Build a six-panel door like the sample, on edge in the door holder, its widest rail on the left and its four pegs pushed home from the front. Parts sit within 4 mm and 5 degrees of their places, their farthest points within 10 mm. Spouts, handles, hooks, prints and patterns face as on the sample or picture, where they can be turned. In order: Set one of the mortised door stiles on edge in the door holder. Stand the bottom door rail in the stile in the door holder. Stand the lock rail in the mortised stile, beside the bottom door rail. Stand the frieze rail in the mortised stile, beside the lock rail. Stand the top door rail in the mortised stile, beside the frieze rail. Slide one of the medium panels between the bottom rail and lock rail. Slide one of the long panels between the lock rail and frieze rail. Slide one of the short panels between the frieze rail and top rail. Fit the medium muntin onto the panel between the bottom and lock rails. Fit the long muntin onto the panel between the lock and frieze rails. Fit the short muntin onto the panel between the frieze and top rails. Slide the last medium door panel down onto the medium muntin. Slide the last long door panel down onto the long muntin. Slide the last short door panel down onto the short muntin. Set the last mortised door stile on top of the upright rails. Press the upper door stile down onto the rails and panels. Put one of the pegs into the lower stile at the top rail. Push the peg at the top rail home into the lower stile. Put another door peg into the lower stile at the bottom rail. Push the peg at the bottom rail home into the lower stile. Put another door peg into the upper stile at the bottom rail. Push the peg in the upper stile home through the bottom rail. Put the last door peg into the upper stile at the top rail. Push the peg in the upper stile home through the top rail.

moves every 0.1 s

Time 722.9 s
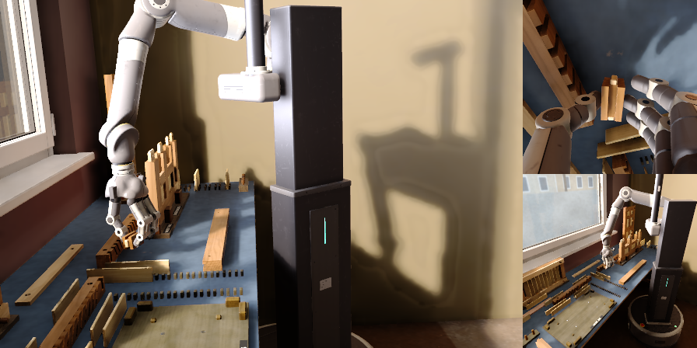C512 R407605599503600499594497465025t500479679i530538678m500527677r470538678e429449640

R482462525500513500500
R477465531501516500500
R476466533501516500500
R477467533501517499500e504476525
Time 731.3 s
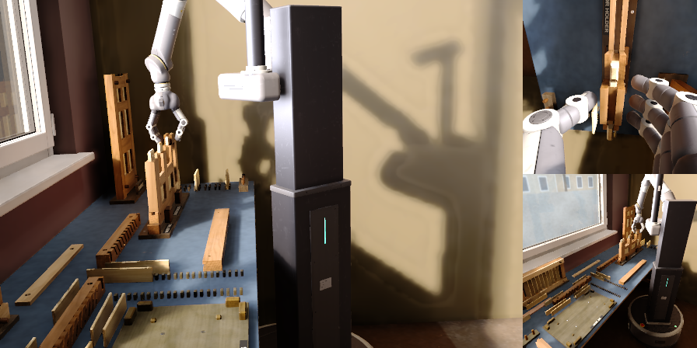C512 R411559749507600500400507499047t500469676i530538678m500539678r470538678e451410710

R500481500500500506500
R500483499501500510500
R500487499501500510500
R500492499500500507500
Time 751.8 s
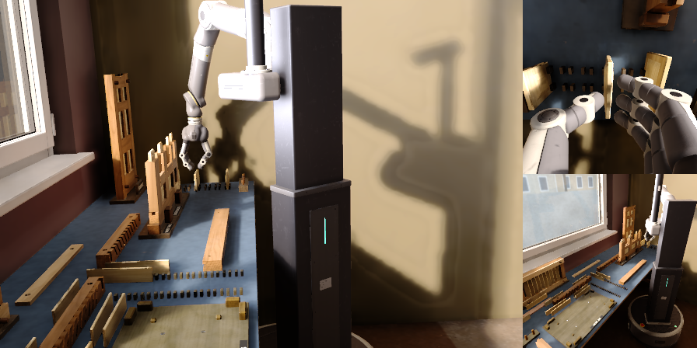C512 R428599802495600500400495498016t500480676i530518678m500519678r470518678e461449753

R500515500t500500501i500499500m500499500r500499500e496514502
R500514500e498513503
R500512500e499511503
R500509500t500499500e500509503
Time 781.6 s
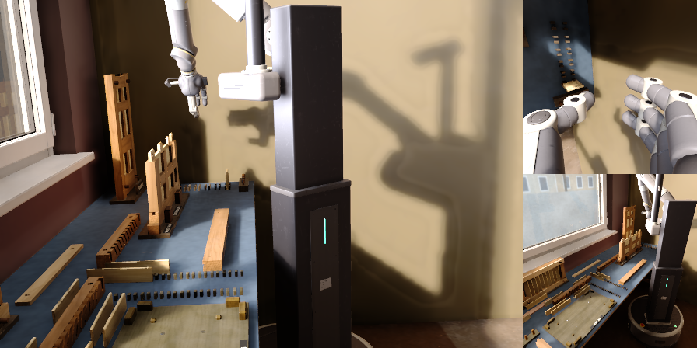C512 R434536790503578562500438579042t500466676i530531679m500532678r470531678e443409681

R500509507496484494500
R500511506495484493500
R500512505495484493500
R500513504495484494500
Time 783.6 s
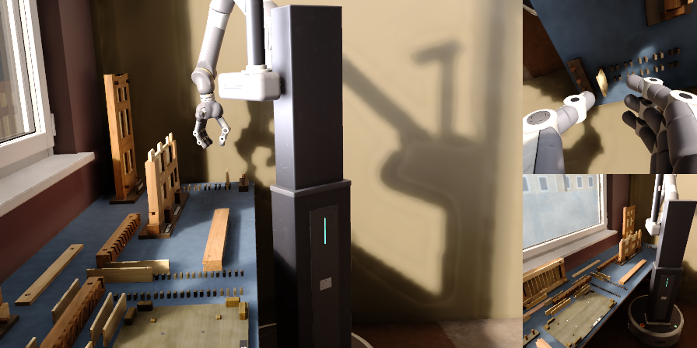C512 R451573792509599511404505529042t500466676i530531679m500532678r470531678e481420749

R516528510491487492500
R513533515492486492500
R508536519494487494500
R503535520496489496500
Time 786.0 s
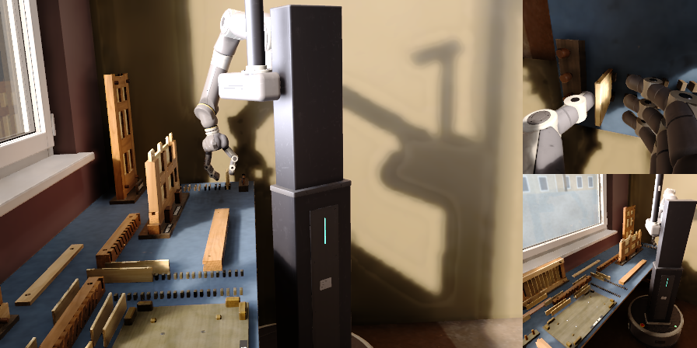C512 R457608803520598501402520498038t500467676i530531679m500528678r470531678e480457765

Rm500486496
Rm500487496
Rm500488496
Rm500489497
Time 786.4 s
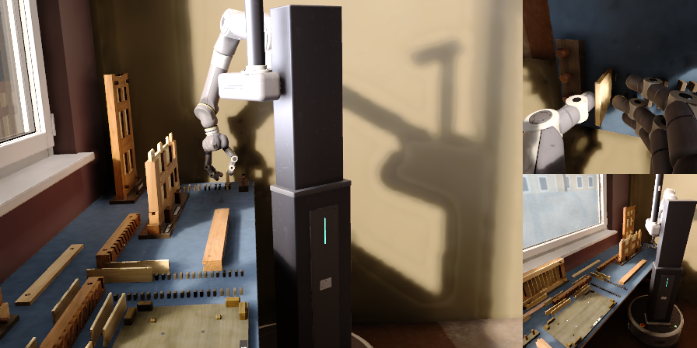C512 R457608803520598501402520498020t500469676i530531679m500512673r470531678e480457765

Rm500490497
Rm500490497
Rm500491497
hold
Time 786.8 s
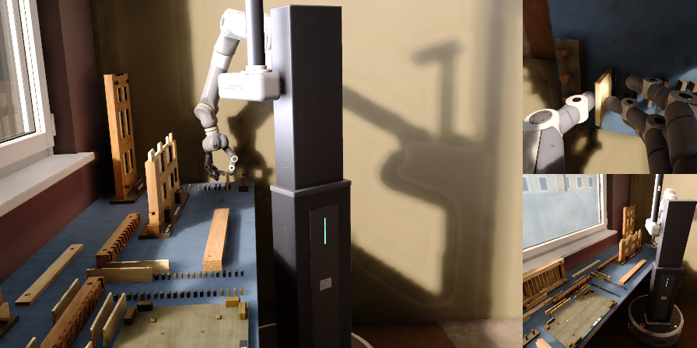C512 R457608803520598501402520498009t500469676i530531679m500501670r470531678e480457765

hold
R500491500m500497499
R499481499t500501499m500496498
R497469497
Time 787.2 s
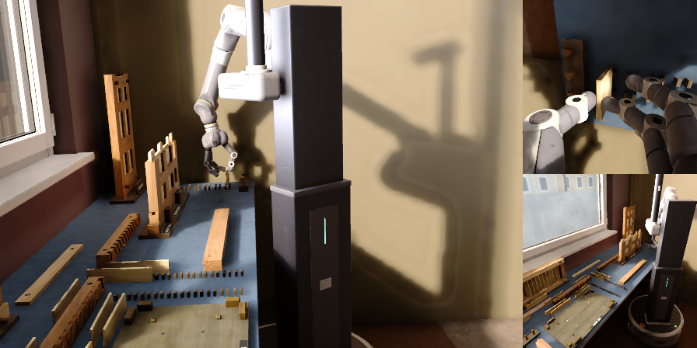C512 R457602803520598501402520498006t500469676i530531679m500498669r470531678e480453764

R495460493t500502499m500497498
R490454490
R486452486t500503499
R484452484t500504499
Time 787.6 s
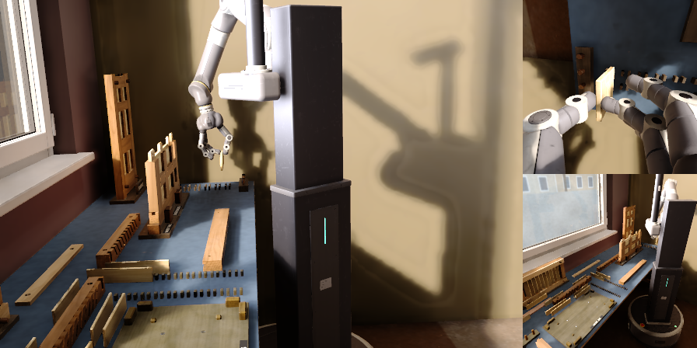C512 R452582798520598501402520498005t500469676i530531679m500497669r470531678e481436759

R483453483t500504500m500499499
R482454481
R481455480
R478457478
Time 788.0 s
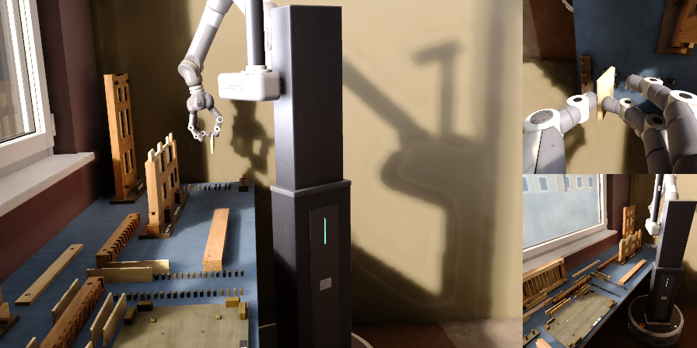C512 R444561789520598501402520498005t500470676i530531679m500499669r470531678e481420749

R477458477
R476460476e499478480
R475462475e499480481
R474464474
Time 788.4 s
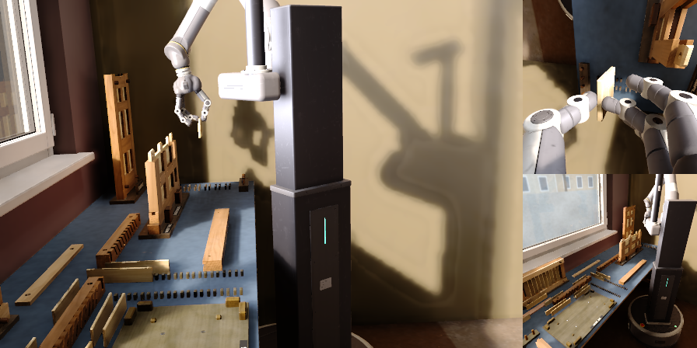C512 R433543777520598501402520498005t500470676i530531679m500499669r470531678e480409739

R472466472
R470469469
R469473468
R466482466
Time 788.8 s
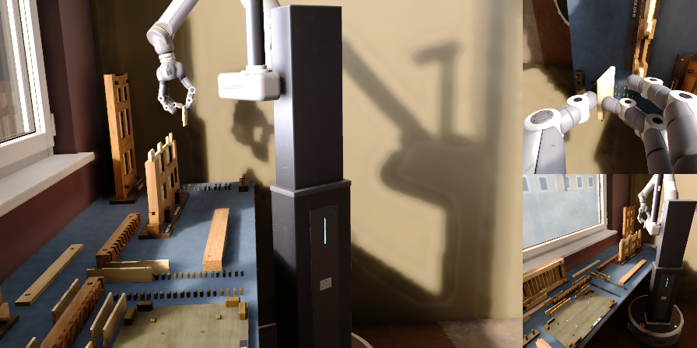C512 R420530763520598501402520498005t500470676i530531679m500499669r470531678e477402730

R465493466
R469508469
R475518475
R485520485
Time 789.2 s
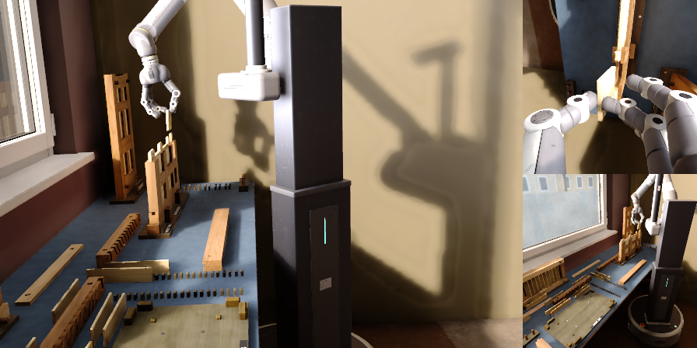C512 R408535750521598501402521498005t500470676i530531679m500499669r470531678e468405726

R494516494500500500500
R500509499
hold
hold
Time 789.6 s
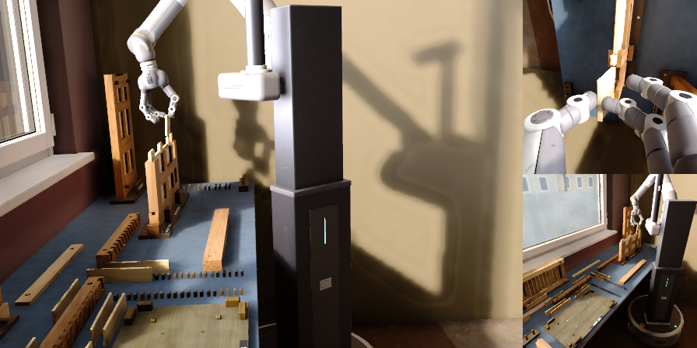C512 R407538749521598501402521498005t500470676i530531679m500499669r470531678e466408727

hold
R500500500501499499500
R500501500502499497500
R500502500503500496500
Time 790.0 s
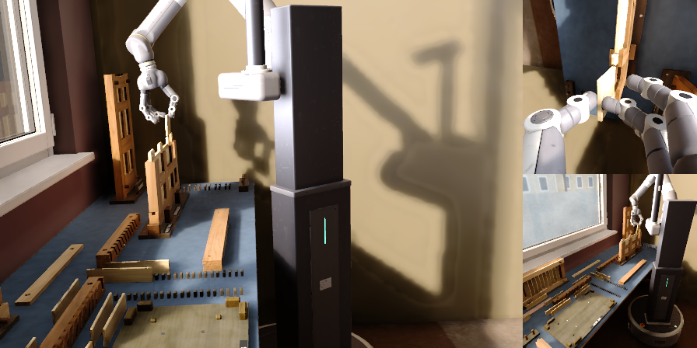C512 R407538749524597503403524497005t500470676i530531679m500499669r470531678e465408726

R500503500502500496500
R500507500501499497500
R500512501
R500515500
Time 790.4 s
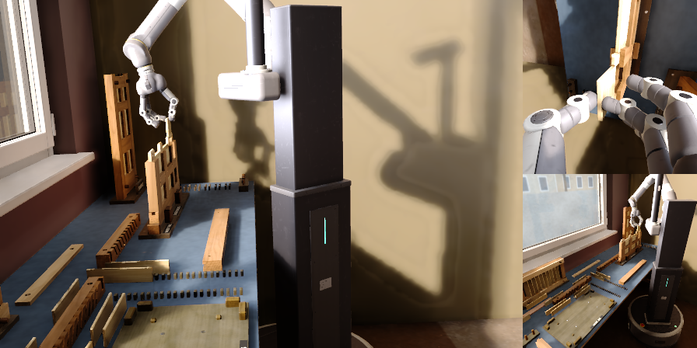C512 R407542749527596505404527497005t500470676i530531679m500499669r470531678e461411726

R500516499
R500514500
R500510500
R500505500
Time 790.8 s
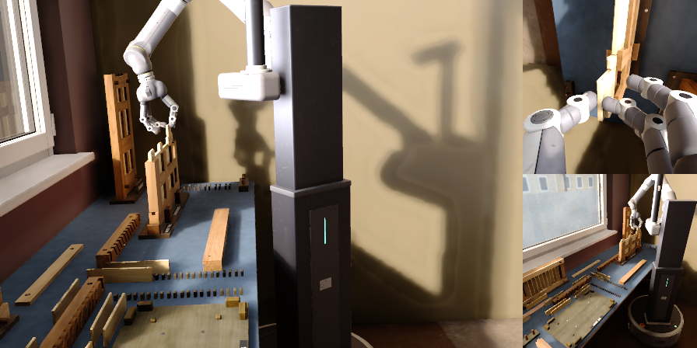C512 R407548749527596505404527497005t500470676i530531679m500499669r470531678e459414728

hold
hold
R501505500
R501512501
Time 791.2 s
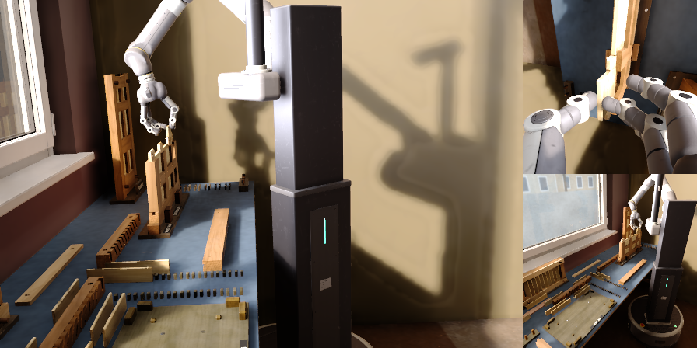C512 R407550749527596505404527497005t500470676i530531679m500499669r470531678e458415728

R500518501e496511507
R500522500e494514508
R500523500
R500522500
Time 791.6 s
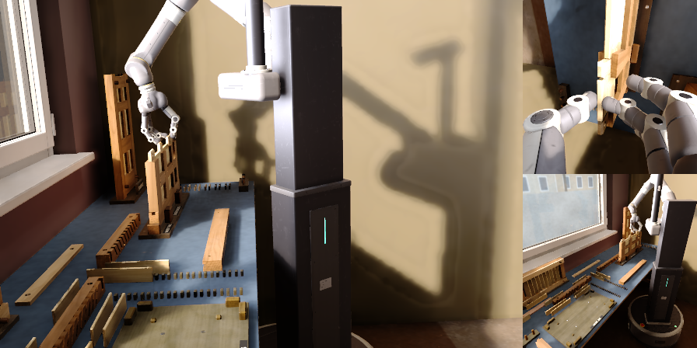C512 R407560749527596505404527497005t500470676i530531679m500499669r470531678e455421731

R500517500
R501511500
R500507500
R500505500
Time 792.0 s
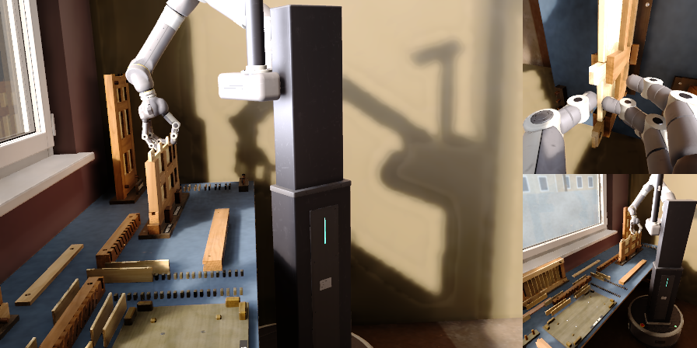C512 R407564749527596505404527497005t500470676i530531679m500498668r470531678e453424732

R500503500
hold
hold
Rt500488500m500507505
Rt500485499m500511506
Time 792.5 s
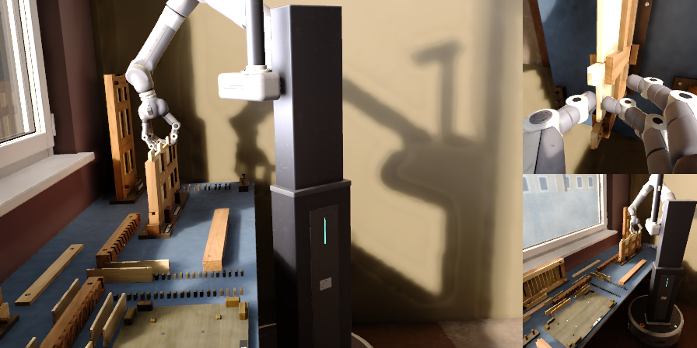C512 R407565749527596505404527497011t500466676i530531679m500501670r470531678e453425732

Rt500485499m500513506
R500500500500501500500t500493499m500508504
Rt500501500m500502503
Rt500504500
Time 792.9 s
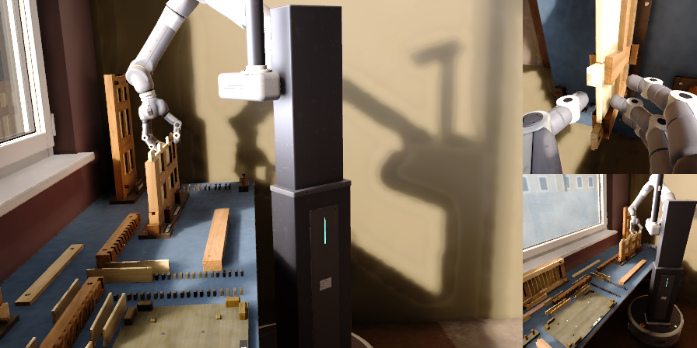C512 R407565749527596505404527498030t500457676i530531679m500510676r470531678e453425732

Rt500505500m500499502
Rm500501502
hold
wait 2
R500494500
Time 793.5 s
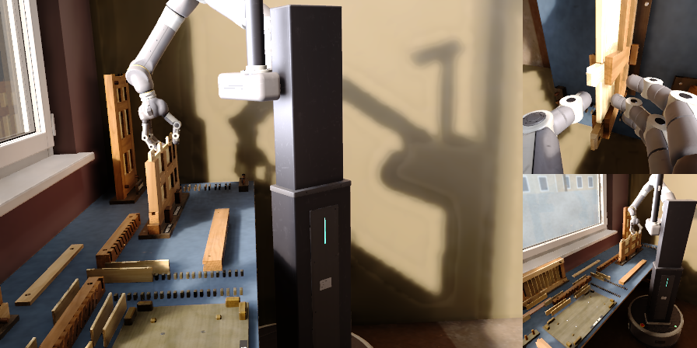C512 R407565749527596505404527498027t500461676i530531679m500511678r470531678e453425732

R500487500
R501479500
R501474500
R500472500
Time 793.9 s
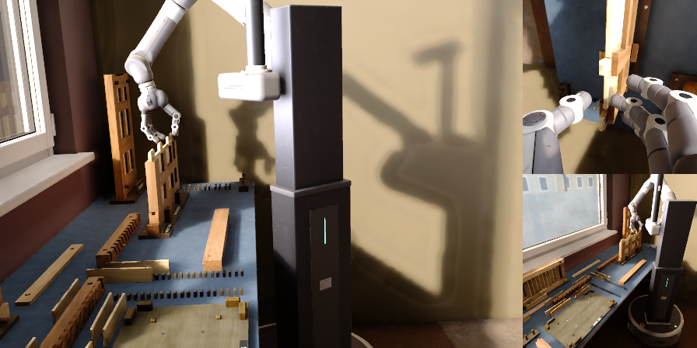C512 R407555749527596505404527498027t500461676i530531679m500511678r470531678e456419730

R501474500500500500500
R500480500
R500487500
R500493500
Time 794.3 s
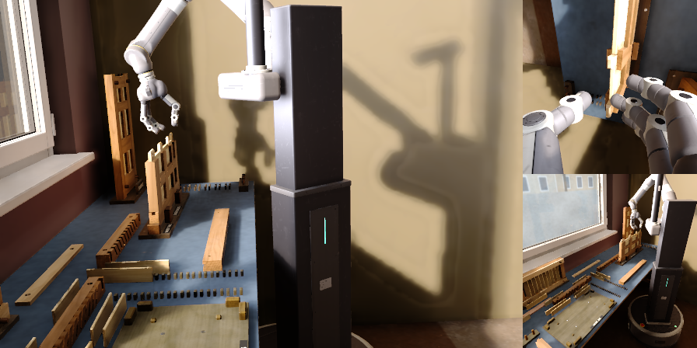C512 R407547749526596505404526498027t500461676i530531679m500511678r470531678e459414728

R500498500
hold
hold
hold
B501500504
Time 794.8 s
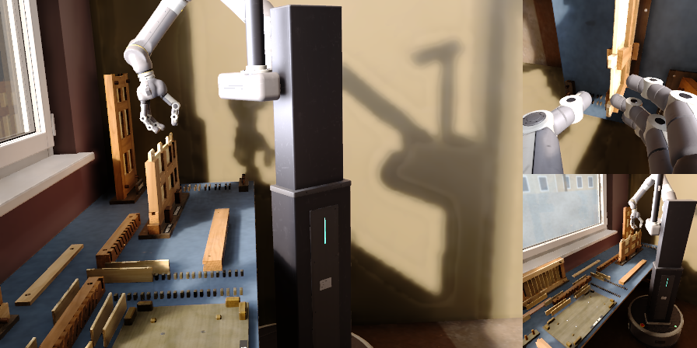C512 R407547749527596505404527498027t500461676i530531679m500511678r470531678e459413728

B502500512
B503500522
R499500499 B504500531
B506500538
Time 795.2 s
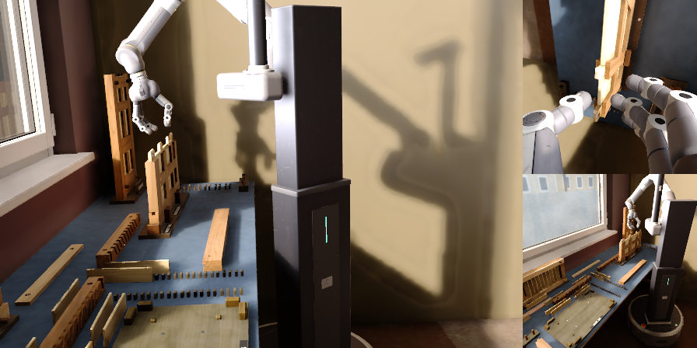C512 R400547741526596507404527490027t500461676i530531679m500511678r470531678e455414725

B507500545
B508500552
R500500499 B509500559
B511501565
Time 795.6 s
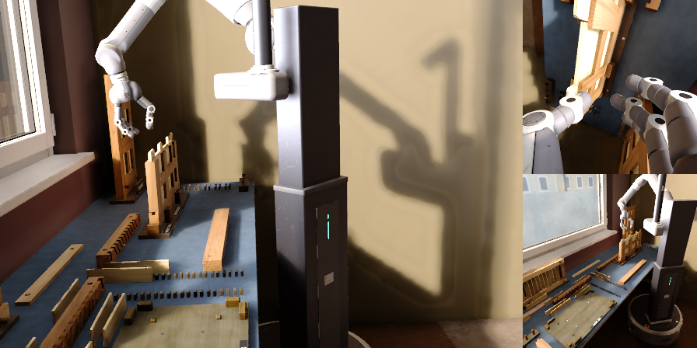C512 R386547722525596511407527474027t500461676i530531679m500511678r470531678e444414716

R499500499 B511501569
B511501572
B512501575
B513501578
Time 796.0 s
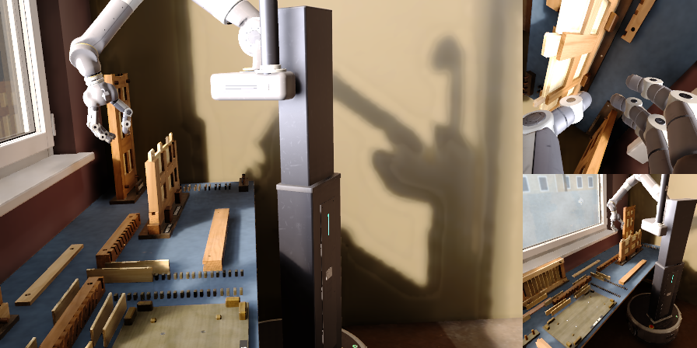C512 R373547693521596517415527454027t500461676i530531679m500511678r470531678e430414700

B512501579
B512501579
B512501578
B512501577
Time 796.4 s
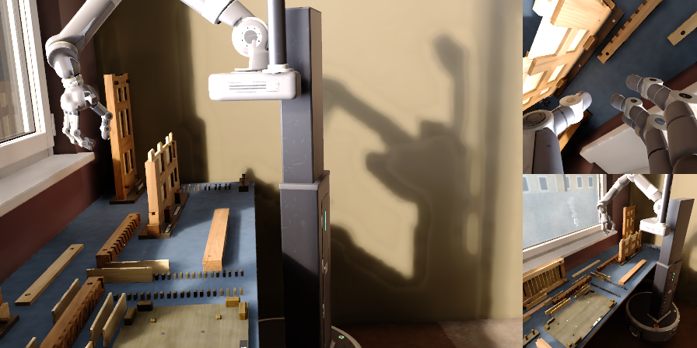C512 R367547659517596521429527434027t500461676i530531679m500511678r470531678e421414680

B512501574
B511501570
B510501565
B509501560
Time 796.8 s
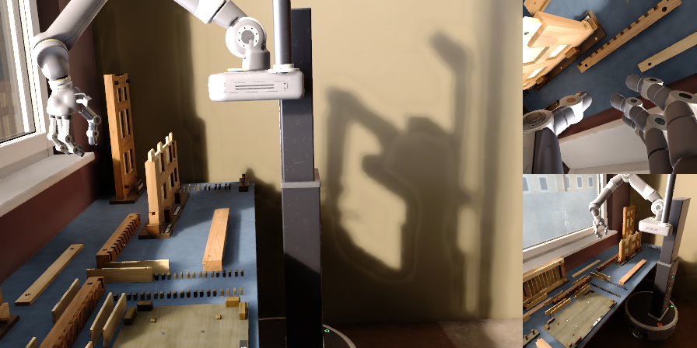C512 R368547629512596525445527421027t500461676i530531679m500511678r470531678e416414661

B509501554
R500500501 B508501547
B506501540
B505500532
